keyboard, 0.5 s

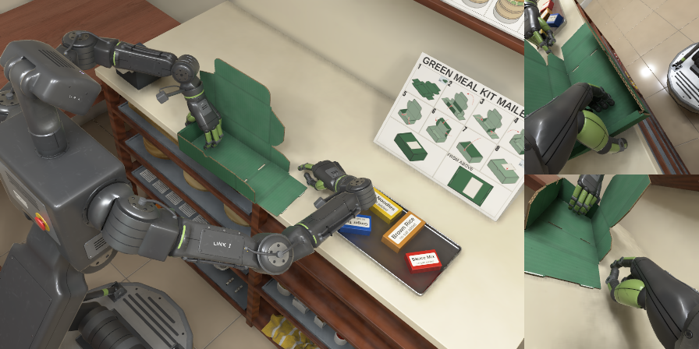R 204 1225 1009, -17 93 31, -43 -36 83, 0, tips 33 78 94, 29 110 122, 5 40 64, -10 37 59, -22 38 55. L -133 1208 1171, -18 97 15, -73 -24 64, 64, tips 15 -6 125, 21 -85 125, 4 -86 125, -12 -88 122, -27 -86 110. Base. Camera 2084, 3 76 65, 100 -5 0

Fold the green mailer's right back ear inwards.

R> a7 f11 s14 k9 e4 l4 L> z6 index 0 -2 0 middle 0 -1 1
